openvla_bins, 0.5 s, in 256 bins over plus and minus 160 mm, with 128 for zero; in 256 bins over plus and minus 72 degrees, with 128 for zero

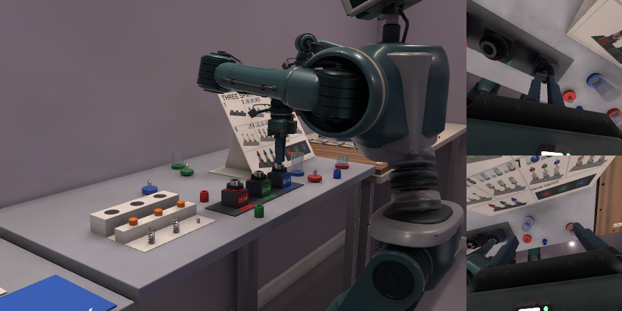R 236 -165 1582, -1 97 22, 61 -17 77, 110. L 139 8 1390, -1 98 22, 38 -20 90, 14. Base. Camera 406, 0 -98 -22

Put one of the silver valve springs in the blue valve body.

128 128 128 128 128 128 255 128 129 128 128 128 128 62 128 128 128
